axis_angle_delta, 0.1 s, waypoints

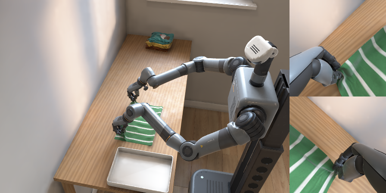R 692 -203 50, -9 1 -100, 100 3 -9, 0, tips 17 48 120, 24 53 125, 6 54 125, -13 48 121. L 704 74 49, -9 1 -100, -99 14 9, 0, tips 15 -46 121, 24 -54 124, 6 -55 124, -13 -51 121. Base. Camera 395 1044 1208, 13 -74 -66, -98 -19 1

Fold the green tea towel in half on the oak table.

right position: 0.6 0.0 -0.8; rotation: -0.41 -0.91 -0.05 0.6; gripper: 0.1; thumb: 0.5 2.4 -1.4; index: -0.2 -1.9 -0.9; middle: 0.0 -1.1 -0.5; ring: 0.0 0.1 0.0
left position: 0.6 0.0 -0.9; rotation: 0.23 -0.97 0.02 0.7; thumb: 0.7 -2.6 -1.5; index: -0.1 1.8 -0.9; middle: 0.0 0.8 -0.5; ring: 0.0 0.0 0.0
base: 0.0 0.0 0.0
